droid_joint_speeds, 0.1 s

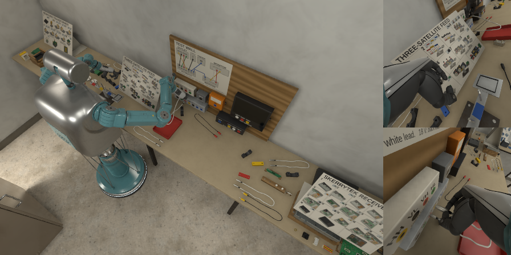R joints 59 39 -56 86 32 -96 134, 589 -319 160, 39 24 -89, 0 -97 -26, 0, tips 18 35 106, 19 56 108, 7 44 63. L joints 28 60 -32 123 69 -62 17, 406 207 178, -14 -22 -97, -85 53 0, 10, tips 17 -29 107, 18 -65 107, 6 -43 74. Torso joints 366. Base. Camera -268 -979 1418, 45 30 -84, 56 -83 1

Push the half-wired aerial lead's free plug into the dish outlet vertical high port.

[0.09, -0.15, 0.01, -0.28, -0.04, 0.02, -0.03, 1.00, 0.000, 0.000, 0.000, 0.000, 0.000, 0.000, 0.000, 0.000, 0.000, 0.00, 0.00, 0.00, 0.02, -0.01, 0.00, 0.01, 0.89, 0.000, 0.000, 0.000, 0.000, 0.000, 0.000, 0.000, 0.000, 0.000, 0.000, 0.000, 0.000, 0.00]
